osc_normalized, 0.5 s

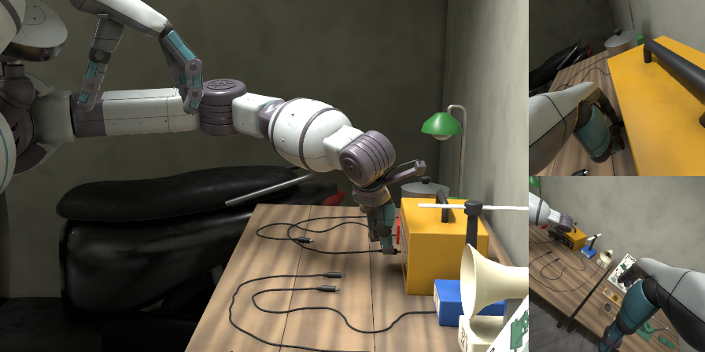R 495 -486 427, 0 0 -100, 100 0 0, 119, tips 21 -14 152, 30 130 154, 6 130 155. L 930 11 40, 17 -10 -98, -2 -99 10, 0, tips 24 -43 133, 27 -69 136, 9 -55 79. Base. Camera 659 -1546 558, 1 98 -22, 100 -1 0

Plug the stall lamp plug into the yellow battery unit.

[0.000, 0.000, 0.000, 0.000, 0.000, 0.000, -1.00, 0.000, 0.000, 0.000, 0.000, 0.000, 0.000, 0.000, 0.000, 0.000, 0.043, -0.004, -0.001, 0.000, 0.000, 0.000, 1.00, 0.000, 0.000, 0.000, 0.000, 0.000, 0.000, 0.000, 0.000, 0.000, 0.000, 0.000, 0.000]
